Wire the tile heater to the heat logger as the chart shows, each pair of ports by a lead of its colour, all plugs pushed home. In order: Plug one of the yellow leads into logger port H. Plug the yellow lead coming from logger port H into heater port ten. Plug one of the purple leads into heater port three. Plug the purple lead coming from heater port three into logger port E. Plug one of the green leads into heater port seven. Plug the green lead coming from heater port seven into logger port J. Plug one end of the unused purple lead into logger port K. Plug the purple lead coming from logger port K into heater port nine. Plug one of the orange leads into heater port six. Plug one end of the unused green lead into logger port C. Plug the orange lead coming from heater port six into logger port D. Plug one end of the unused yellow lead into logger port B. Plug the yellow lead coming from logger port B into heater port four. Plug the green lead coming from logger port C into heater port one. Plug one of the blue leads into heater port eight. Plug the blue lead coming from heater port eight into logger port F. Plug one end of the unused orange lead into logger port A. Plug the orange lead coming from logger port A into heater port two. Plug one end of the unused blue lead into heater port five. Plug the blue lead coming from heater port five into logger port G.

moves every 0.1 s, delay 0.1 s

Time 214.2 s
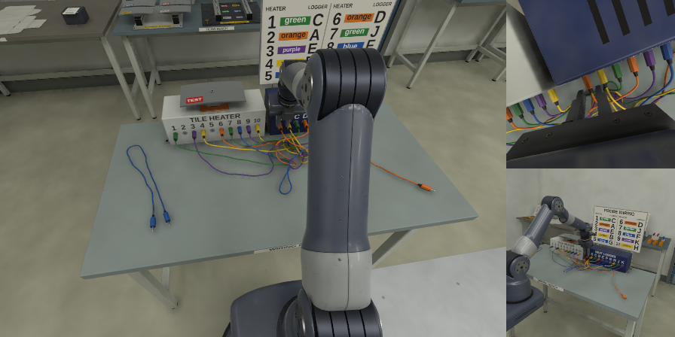C550 R528642419500596527600500502025e535547327 E491550

R550501475501532500500
R555501476501532499500
R558501476501533499500
R557501476501532499500
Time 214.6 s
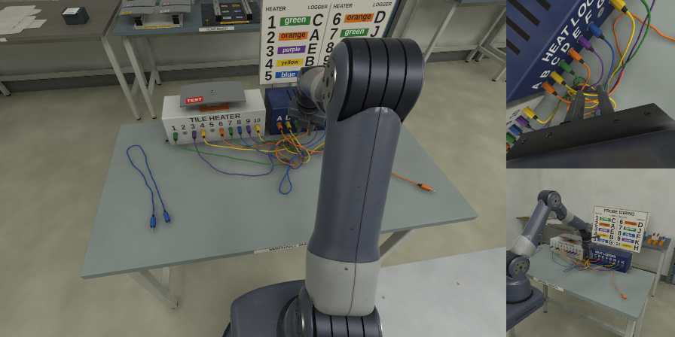C550 R548640408513596526589500455025e541541320 E491550

R556502476501532499500
R557501475501532499500
R558501475500533498500
R556501475500532498500
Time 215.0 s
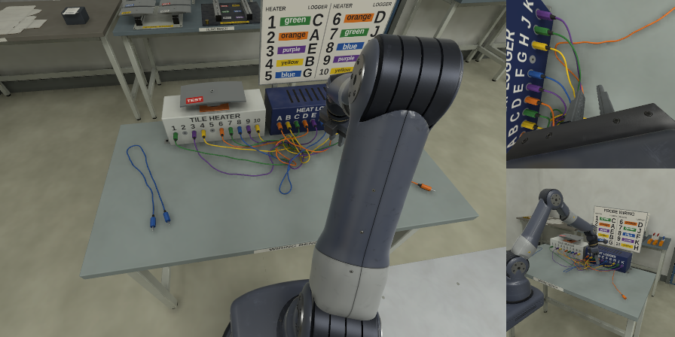C550 R573641397525595518557501418025e548540316 E491550

R556501475500532498500
R556501475500532498500
R557503474500533498500
R557505474500532499500
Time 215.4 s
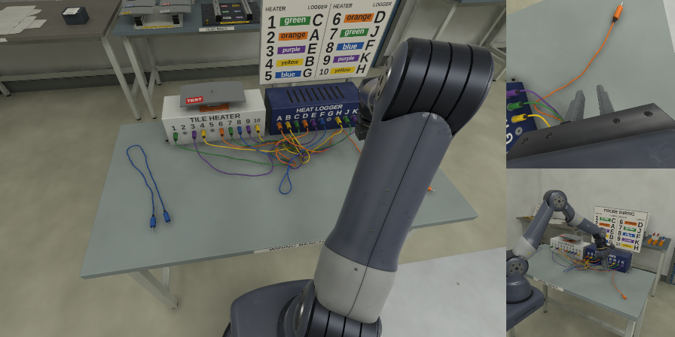C550 R598641386533594504511501401025e556541317 E491550

R558509474499529499500
R557513474499526498500
R552516476499521498500
R548518478500518499500
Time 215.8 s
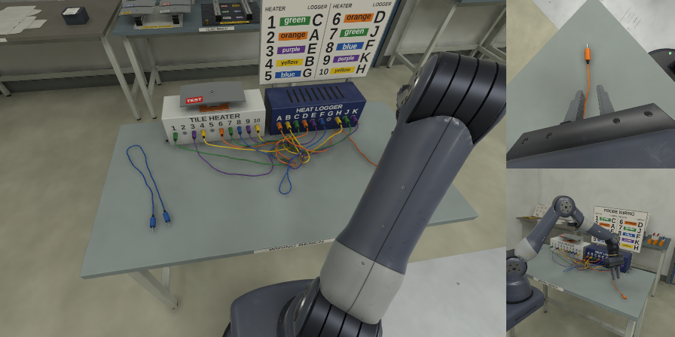C550 R620643376533594490471500404025e569547319 E491550

R535515485500512499500
R522510491500507499500
R511505496
hold
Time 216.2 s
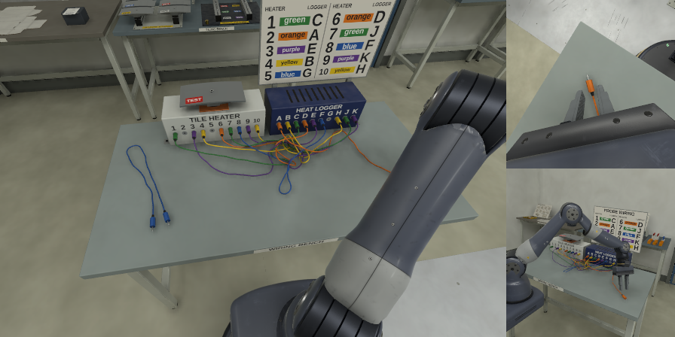C550 R638650367531593482448501415025e578553320 E491550

R501501500500500500500
hold
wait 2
R501501501
hold
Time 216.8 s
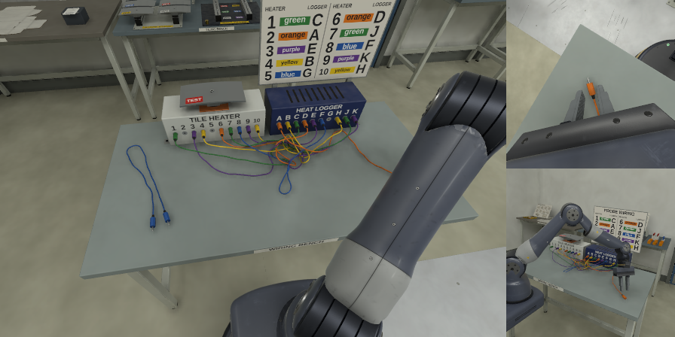C550 R639650366531593482447501415025e579554320 E491550

hold
hold
R502507500500500501500
R503513501
R504519501500499501500
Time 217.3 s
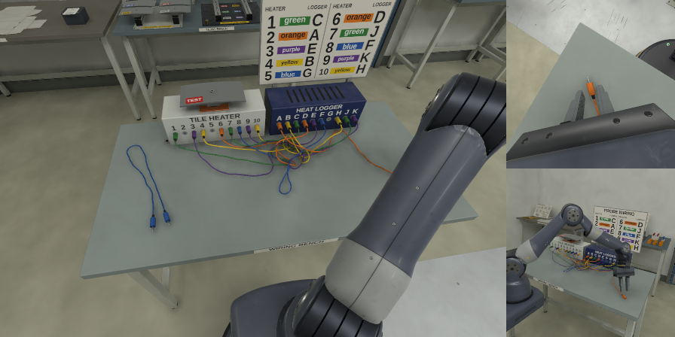C550 R639652367530593481447500415025e579554321 E491550

R503522500500499502500
R502520499
R502514500
hold
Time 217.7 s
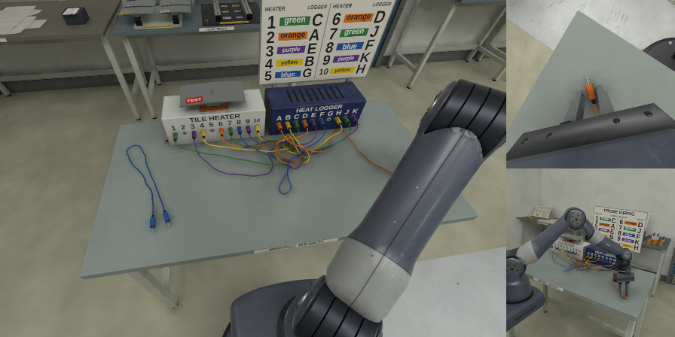C550 R640660367529594482448499415025e582558323 E491550

R501503500
R501501500500500500475
hold
hold
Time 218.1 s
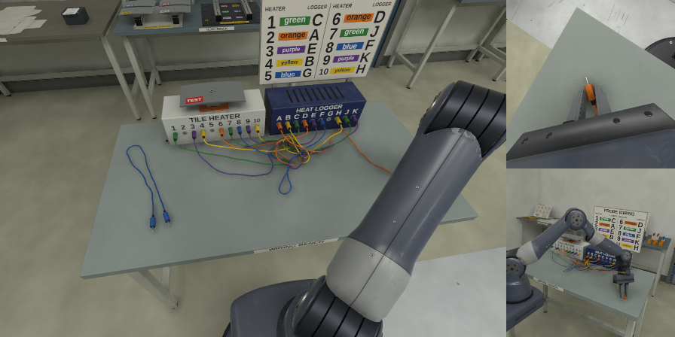C550 R640661367529594481448499415015e582559324 E491550

hold
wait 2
R502493501500498500500
R500483501500495500500
R492469502501488500500
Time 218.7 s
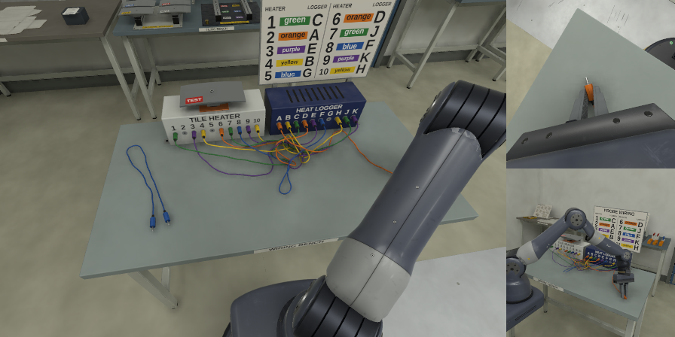C550 R640660367529594482449499414013e582558323 E491550

R480462503500482500500
R463470504500477501500
R448483506500474501500
R440492507500473500500
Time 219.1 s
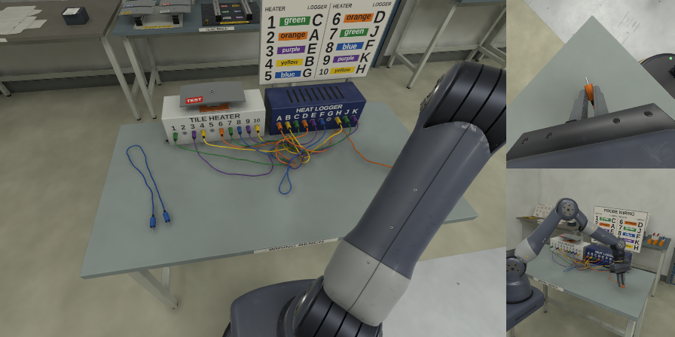C550 R630646368533594491473500404013e572547316 E491550

R438496508500473501500
R438498507499473501500
R438499507500474501500
R436498507500473501500
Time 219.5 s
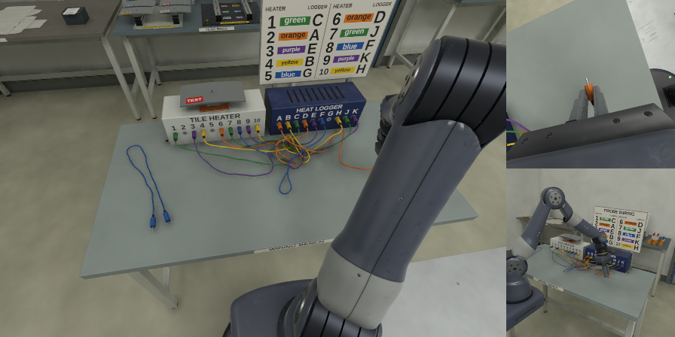C550 R603643372535594504514499401013e557537309 E491550

R436497507500473501500
R437498508500473501500
R436498508500473501500
R436498508500473501500
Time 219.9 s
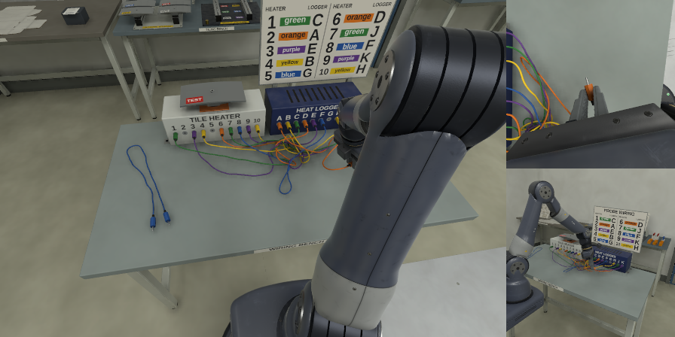C550 R574641375530594518553499415013e546532302 E491550

R436498508500474501500
R437498509500476501500
R435498511500477502500
R435498513500479502500
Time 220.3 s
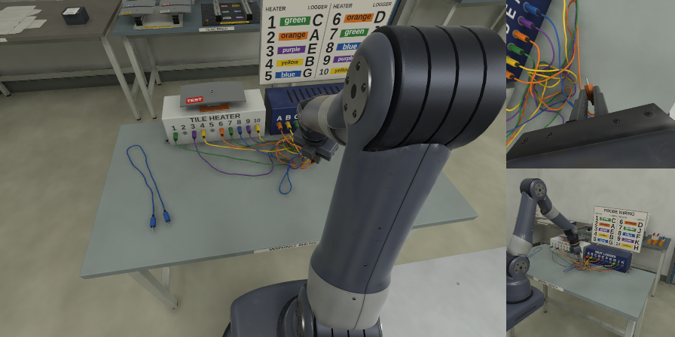C550 R545640378521594528581499442013e537530298 E491550

R436500514499481501500
R437500516500484501500
R438500518500487501500
R437501519500488501500
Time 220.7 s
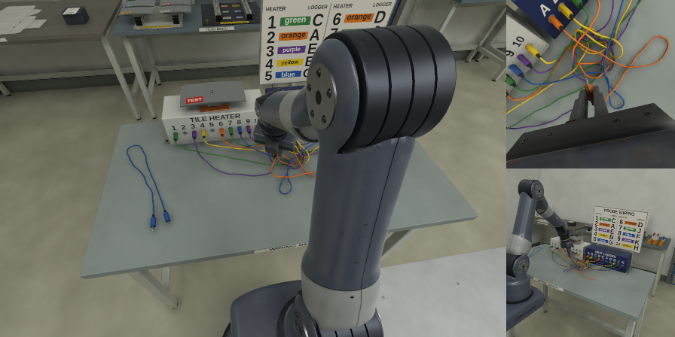C550 R517639384512594532595499468013e530532301 E491550

R439501519500488501500
R438501518500488501500
R438501518500488501500
R437500518500488501500
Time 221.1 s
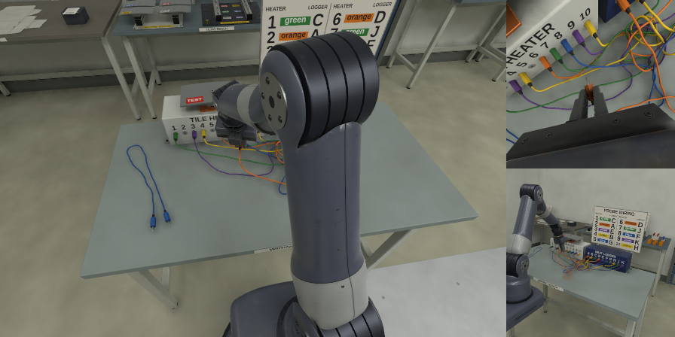C550 R489639392506594533599499486013e519537309 E491550

R438500518500488501500
R438500518500488501500
R440503518501488501500
R450513516501490501500
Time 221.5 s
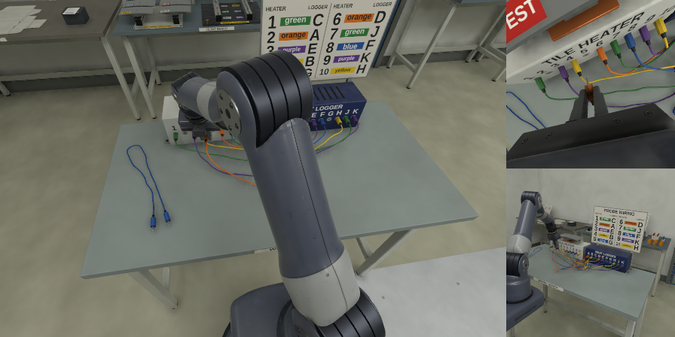C550 R460639400499594533600499504013e506546317 E491550

R465522514500493500500
R482524510
R495520505501499501500
R501511502
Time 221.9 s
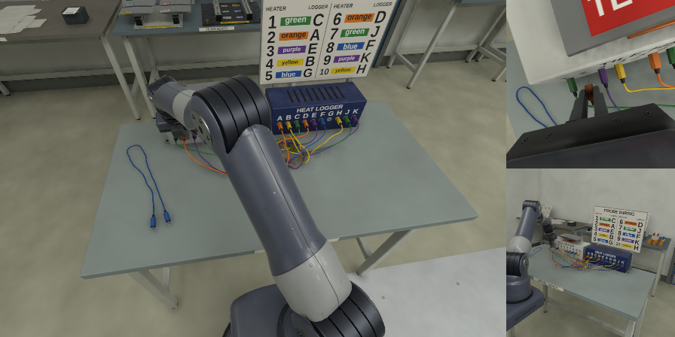C550 R444647406496594533599499515013e496558324 E491550

R502504500
hold
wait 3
R502499499
R502499498
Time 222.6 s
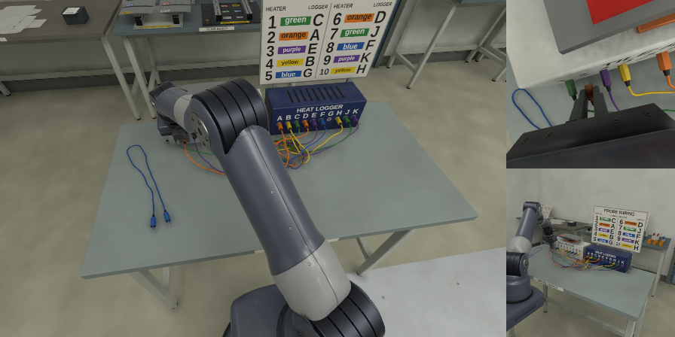C550 R443650407495594534599499515013e496559325 E491550

hold
hold
hold
R501500500
R501500502
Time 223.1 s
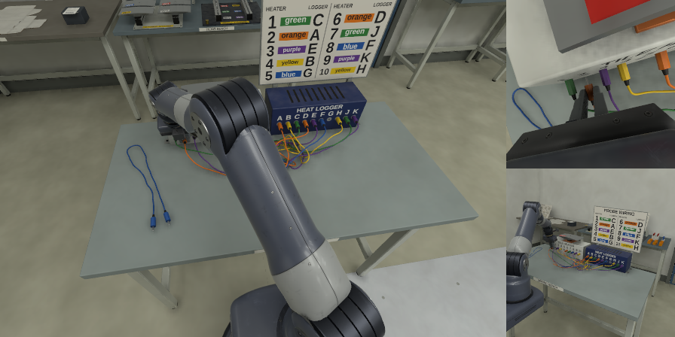C550 R443649407495594534599499515013e496559325 E491550

R501500504
R501500504
R501501504
R501500505
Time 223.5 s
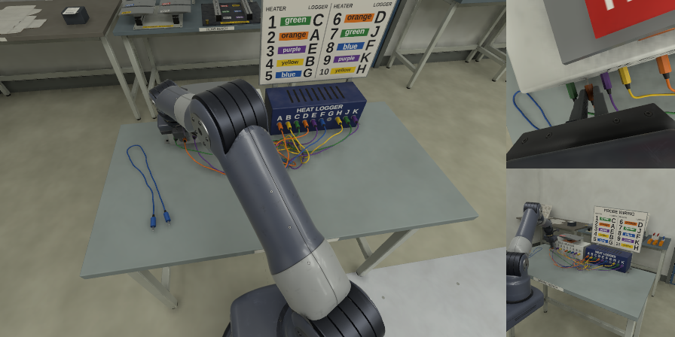C550 R443649408495594534599499515013e496560326 E491550

R501500505
R501500506
R501500506
R500500507
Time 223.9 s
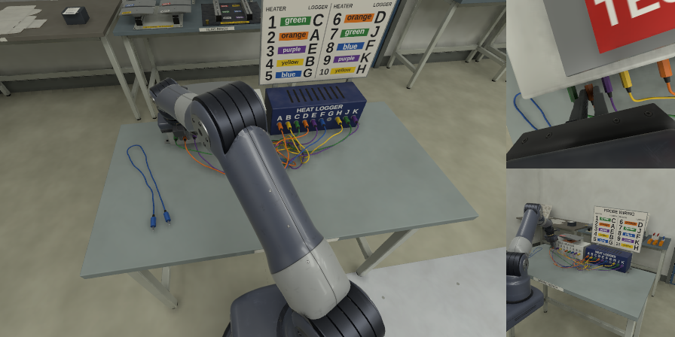C550 R443649410495594533599499515013e495561327 E491550

R500501508
R500501508
R501500506
R501500506
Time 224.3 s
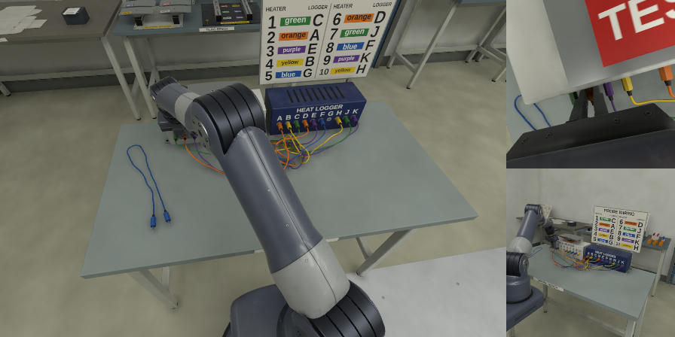C550 R443649411496594533599499515013e495563328 E491550

R501500507
R500500508
R500500509
R500501510
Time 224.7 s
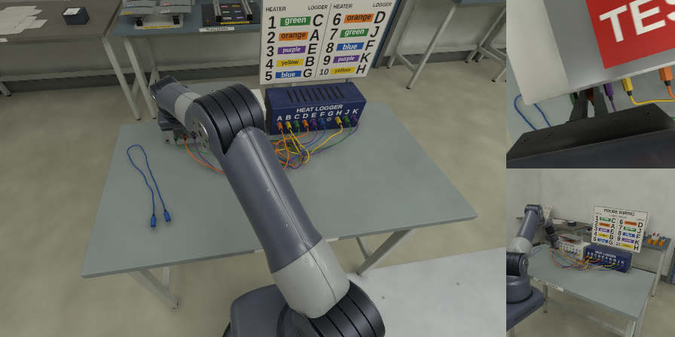C550 R443649412496595532599499515013e495563329 E491550

R501501500500500500500
R501501501501500501500
hold
R502501501501500500500
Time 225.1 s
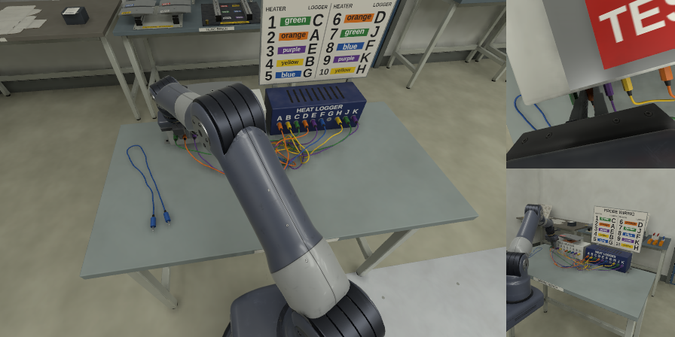C550 R443649411495595532599500515013e495563328 E491550

hold
hold
R501500499
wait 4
R502500499500500500510
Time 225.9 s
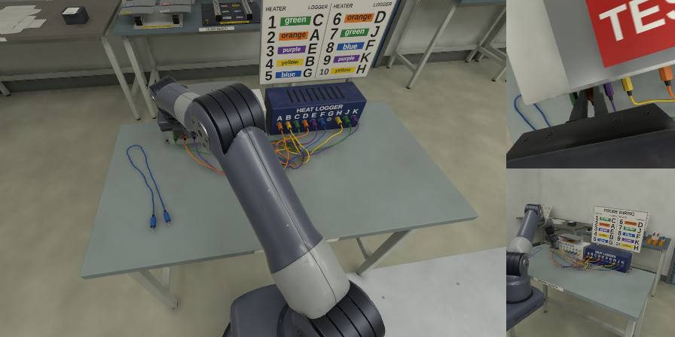C550 R443649411496594533599499515013e495563328 E491550

R502500499500500500508
hold
hold
R501497499
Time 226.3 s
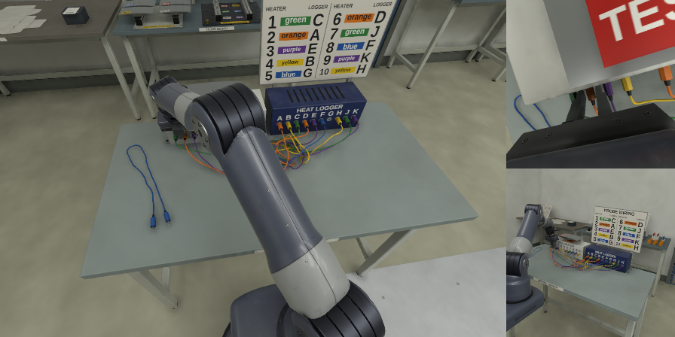C550 R443649411496594533599499515021e495563328 E491550

R501490498501500501500
R502484493501495501500
R503481484501485500500
R502484477500476500505
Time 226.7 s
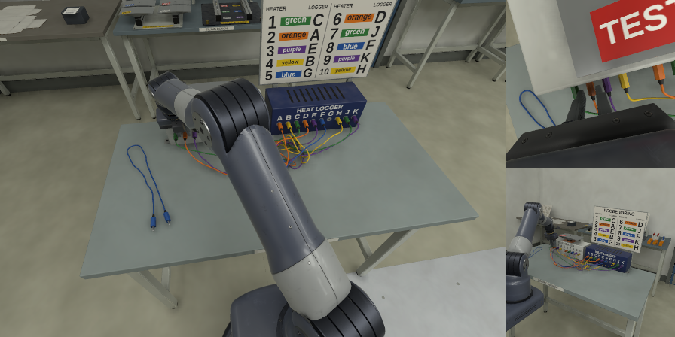C550 R443644409493594533598499521021e496560326 E491550

R500492475500471501500
R498498476500469501500
R496500476500468500500
R495500475500467500500
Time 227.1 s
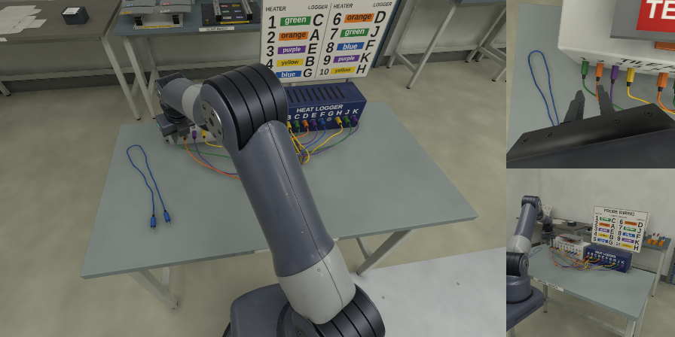C550 R442641400481594529583500556026e502551320 E491550

R496501474500467500500
R496501475499468501500
R495500475499468501500
R496500475500467500500
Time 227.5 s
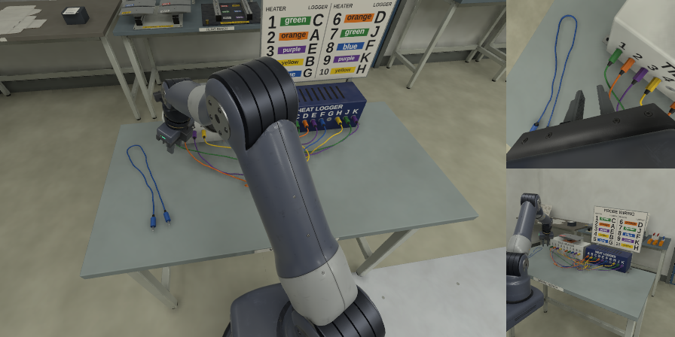C550 R439641388468594514541500591026e504547317 E491550

R496500474500467500500
R497500474500468500500
R497500475500468500500
R497500475499467501500
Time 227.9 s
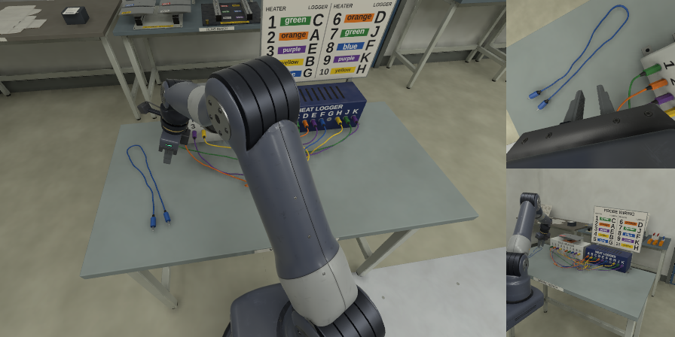C550 R437641378466594500499499600026e504547316 E491550

R497501475499468501500
R498501475500468500500
R498501474500468500500
R499501474500468500500
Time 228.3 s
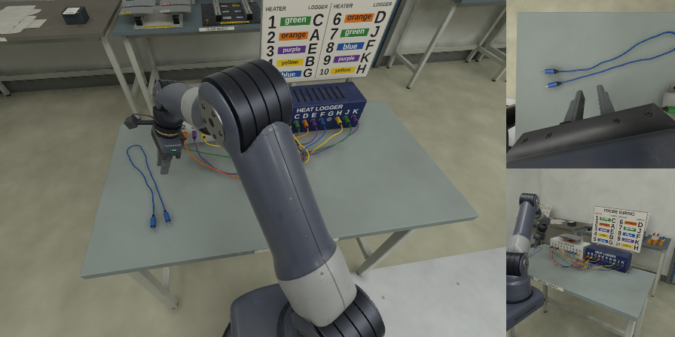C550 R435641366471594481445500584026e502548316 E491550

R499502475499468500500
R499503475499468500500
R499505473500468501500
R499506473500468501500
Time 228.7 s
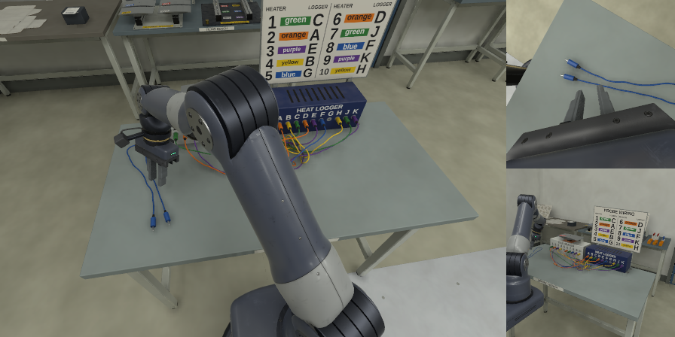C550 R434642355483594469412500548026e498549315 E491550

R499508472499468500500
R498511472500470500500
R498514471500471500500
R499514474500476500500
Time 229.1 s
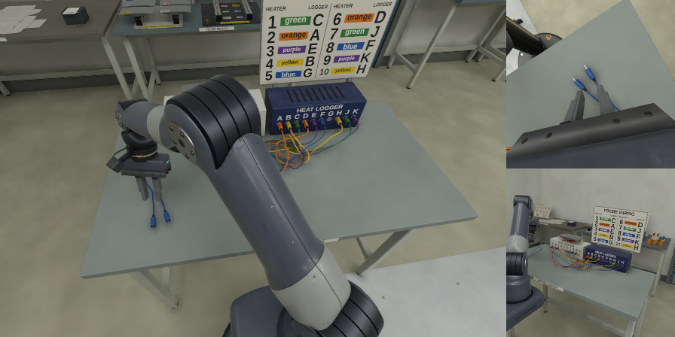C550 R433645344497594465400500508026e493551312 E491550

R500512482500484500500
R500508489500491500500
R501504495
hold
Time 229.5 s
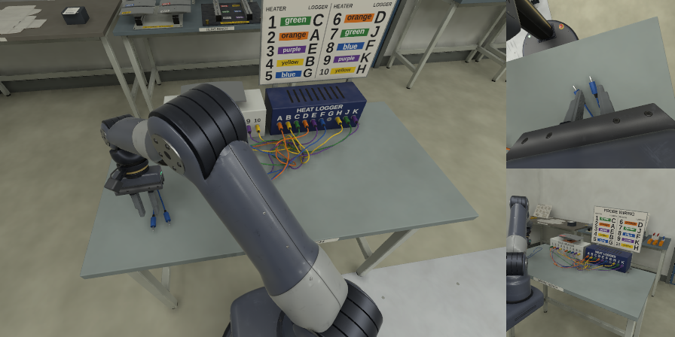C550 R432650335507594465402500480026e488552309 E491550

R501500500500500500500
R501500500
hold
R501503500
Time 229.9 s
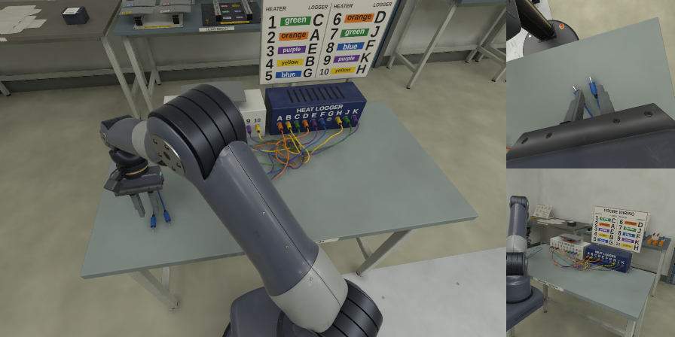C550 R432650335508593465402501480026e488552309 E491550

R501507499500499501500
R500514498
R499520498501499501500
R500521498501499500500
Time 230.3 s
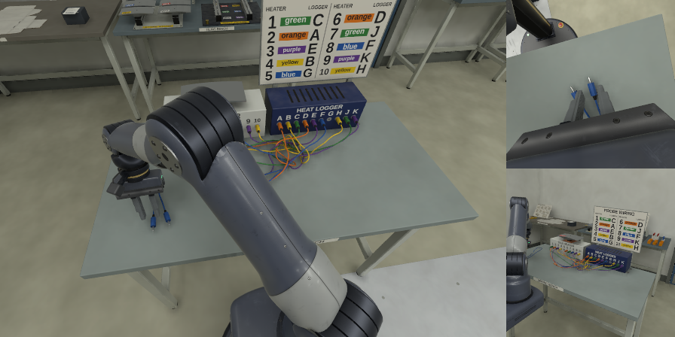C550 R431655335507594466402500479026e487553310 E491550

R501517498
R501511499
hold
R501501500
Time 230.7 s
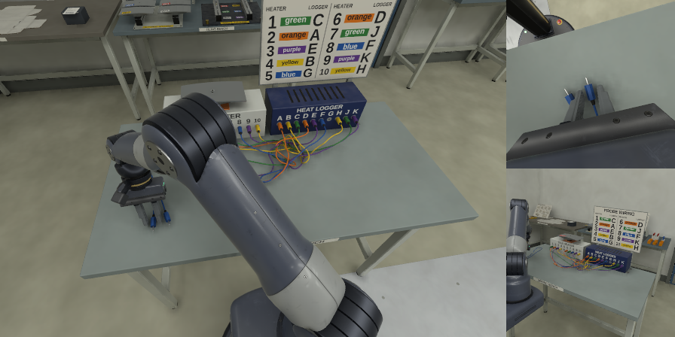C550 R431661335508594466402500478026e485556311 E491550

R501500500500499501474
hold
hold
hold
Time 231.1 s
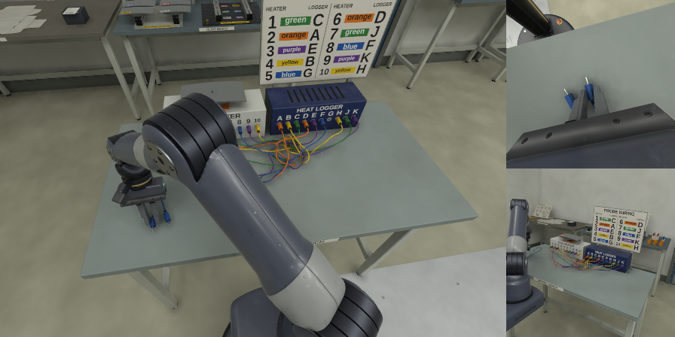C550 R431661335507594466403499477014e485556311 E491550

hold
hold
R501492499500503500500
R501483500500508500500
R503472505500516500500
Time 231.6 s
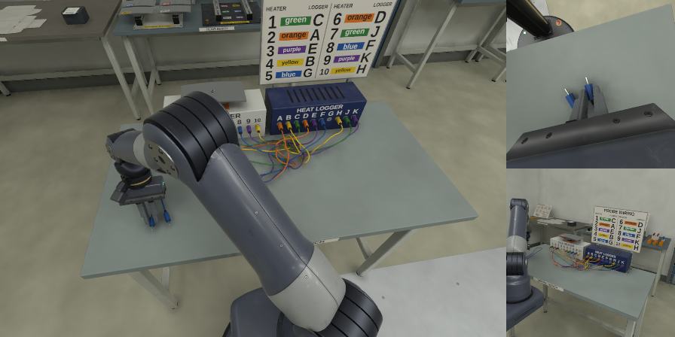C550 R431659335506594466402499480013e485556311 E491550

R505466510500524500500
R508471515500529500500
R510481520500532500500
R511490523500532500500
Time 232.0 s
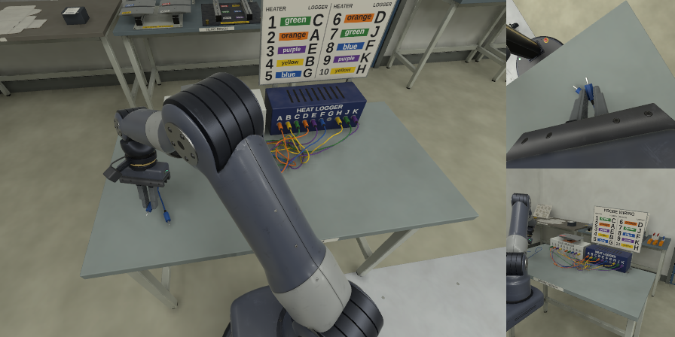C550 R433646340493594466402499519013e493548309 E491550

R512495524500532500500
R512497526500532500500
R513498527500532500500
R513498527500532500500
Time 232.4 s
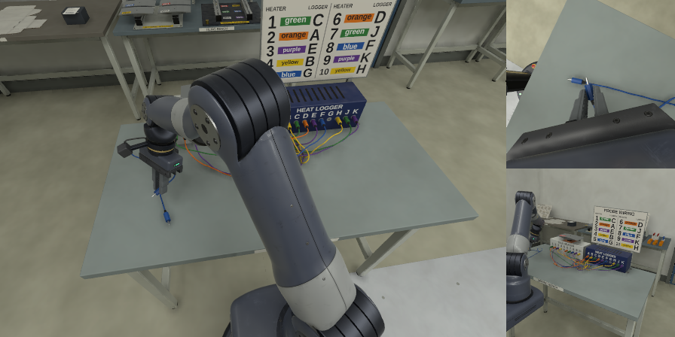C550 R438643352478594473423500563013e501545311 E491550

R514498527500533500500
R514498528501533500500
R514498528501532500500
R514498528500532500500
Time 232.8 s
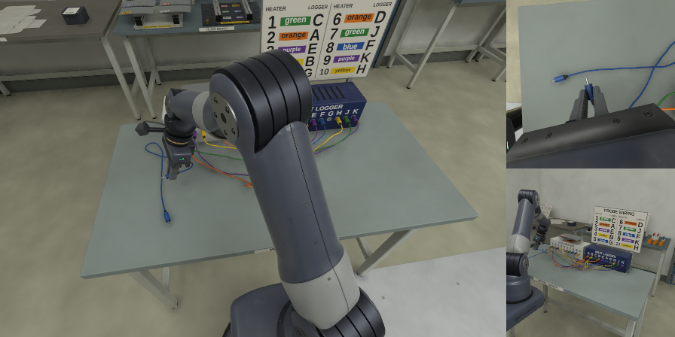C550 R443642364468594487463500593013e507543312 E491550

R515498528500532500500
R515499527500532500500
R515499527501532500500
R515498528501532500500
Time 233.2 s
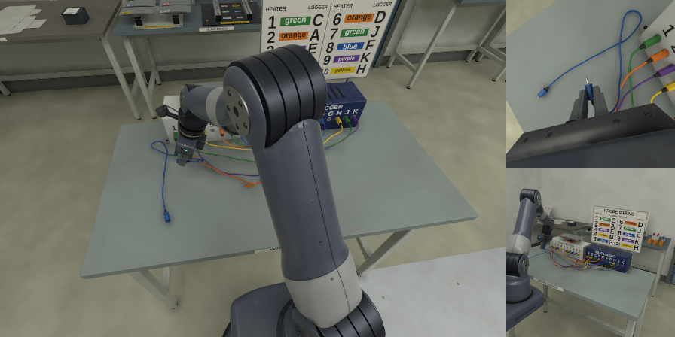C550 R448641375465594502505500600013e511542313 E491550

R516497528500532500500
R517498528500533500500
R517499527500533500500
R517498527500533500500
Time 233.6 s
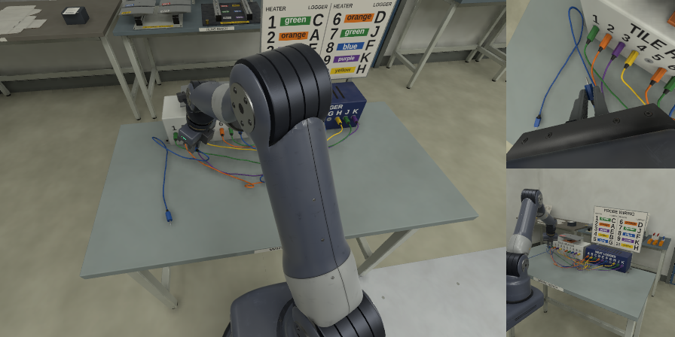C550 R456640389471594520558500582013e512542314 E491550

R518498527501532499500
R518499527501532499500
R517501526500532500500
R516511525500529500500
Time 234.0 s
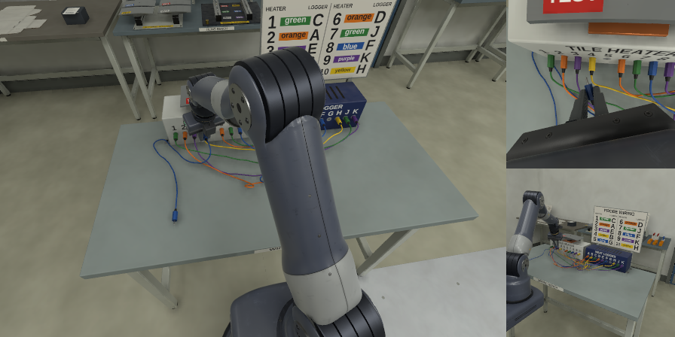C550 R463639402485594532590499544013e511544317 E491550

R513521523501524500500
R508523516501515500500
R503519507
R501510501
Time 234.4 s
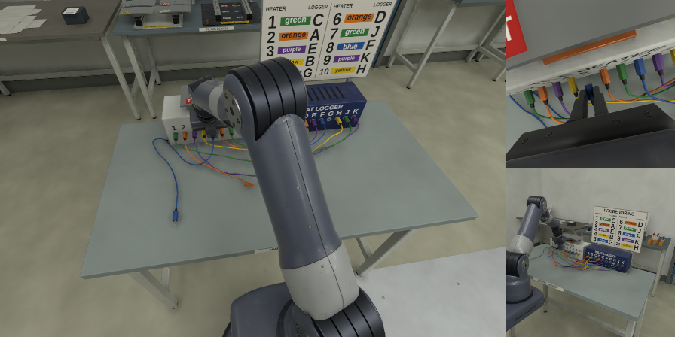C550 R467647410495594535599499516013e509550324 E491550

hold
hold
hold
hold
R502501501499501501500
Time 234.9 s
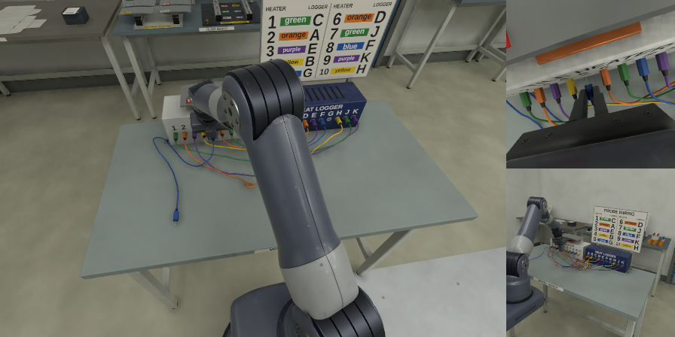C550 R467649410495593535599499516013e508551325 E491550

R502501502499502501500
R501500504
R500499504
R501500504
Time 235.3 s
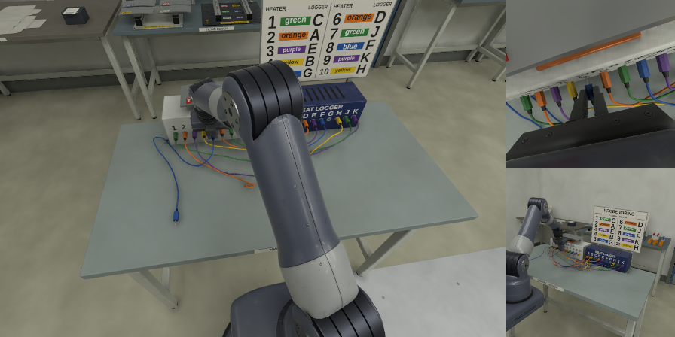C550 R467649412495594534599500515013e508552326 E491550

R501500505
R500500506
R500501507
R500501506
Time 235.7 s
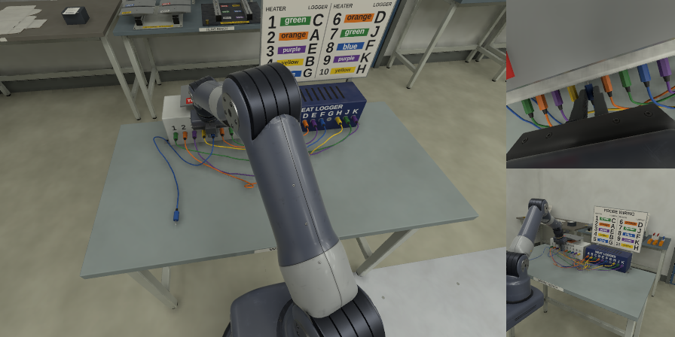C550 R467649414495594534599500515013e507554327 E491550

R500501507
R500501508
R500501508
hold
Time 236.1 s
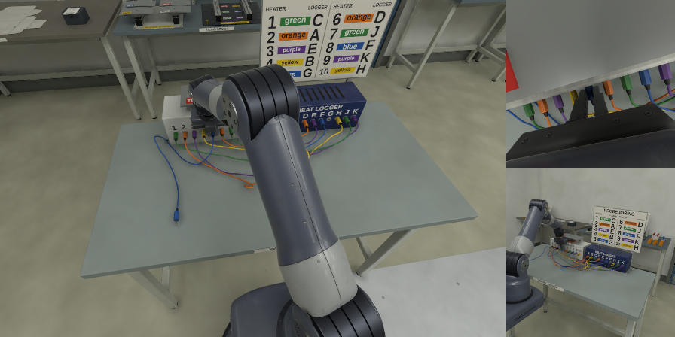C550 R466649415495594533599500515013e507555328 E491550

R500501506
R500501507
R500501508
R500501509
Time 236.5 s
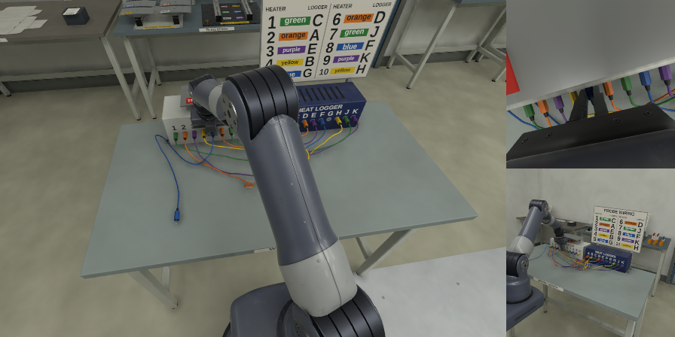C550 R466649415495594533599500515013e507555329 E491550

R500501510
R501501501500500500500
R501501501502500500500
hold
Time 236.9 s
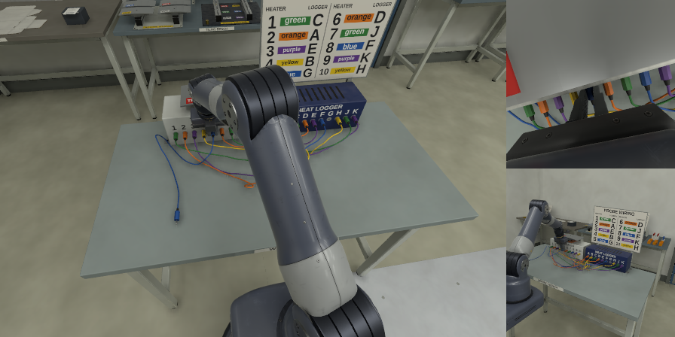C550 R466649415496595532599500515013e507555329 E491550

hold
R501501502500500501500
hold
hold
